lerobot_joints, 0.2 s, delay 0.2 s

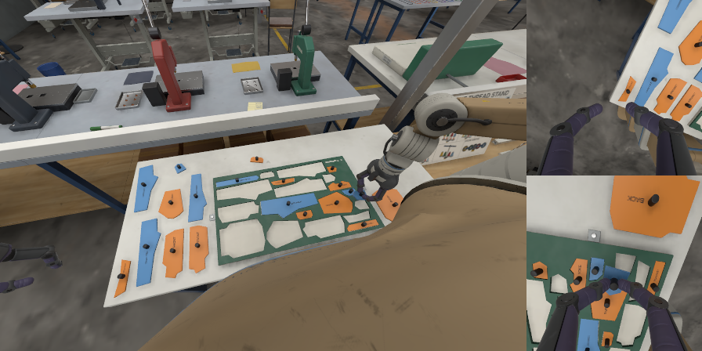R joints 101 98 -123 131 -73 -15 -50, 170 -468 73, 0 1 -100, -99 16 0, 8, tips 0 -13 145, 0 12 146. L joints 123 55 -127 120 -72 10 -108, 330 363 184, 0 0 -100, 19 -98 0, 33, tips 0 25 146, 0 -25 147. Torso joints 565. Base. Head -28 56. Camera 79 -34 602, 49 -26 -83, -47 -88 0
{"right_j1.pos": 101.1, "right_j2.pos": 98.2, "right_j3.pos": -123.2, "right_j4.pos": 130.6, "right_j5.pos": -72.9, "right_j6.pos": -15.5, "right_j7.pos": -50.4, "right_grip.pos": 6, "right_thumb_x.pos": 0.0, "right_thumb_y.pos": -12.6, "right_thumb_z.pos": 145.4, "right_index_x.pos": 0.0, "right_index_y.pos": 11.6, "right_index_z.pos": 145.8, "left_j1.pos": 122.6, "left_j2.pos": 54.5, "left_j3.pos": -127.1, "left_j4.pos": 119.9, "left_j5.pos": -72.2, "left_j6.pos": 10.4, "left_j7.pos": -108.0, "left_grip.pos": 26, "left_thumb_x.pos": 0.0, "left_thumb_y.pos": 25.0, "left_thumb_z.pos": 145.6, "left_index_x.pos": 0.0, "left_index_y.pos": -24.9, "left_index_z.pos": 146.7, "t1.pos": 564.7, "forward.pos": 0.0, "left.pos": 0.0, "turn_left.pos": 0.0, "pan.pos": -27.9, "tilt.pos": 56.0}

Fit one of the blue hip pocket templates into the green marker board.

{"right_j1.pos": 90.9, "right_j2.pos": 100.0, "right_j3.pos": -124.4, "right_j4.pos": 126.9, "right_j5.pos": -61.7, "right_j6.pos": -19.7, "right_j7.pos": -66.4, "right_grip.pos": 0, "right_thumb_x.pos": 0.0, "right_thumb_y.pos": -3.2, "right_thumb_z.pos": 141.7, "right_index_x.pos": 0.0, "right_index_y.pos": -3.2, "right_index_z.pos": 139.0, "left_j1.pos": 122.6, "left_j2.pos": 54.3, "left_j3.pos": -127.1, "left_j4.pos": 119.7, "left_j5.pos": -72.2, "left_j6.pos": 10.5, "left_j7.pos": -108.0, "left_grip.pos": 26, "left_thumb_x.pos": 0.0, "left_thumb_y.pos": 25.2, "left_thumb_z.pos": 145.7, "left_index_x.pos": 0.0, "left_index_y.pos": -25.3, "left_index_z.pos": 146.8, "t1.pos": 564.0, "forward.pos": 0.0, "left.pos": 0.0, "turn_left.pos": 0.0, "pan.pos": -27.8, "tilt.pos": 56.0}
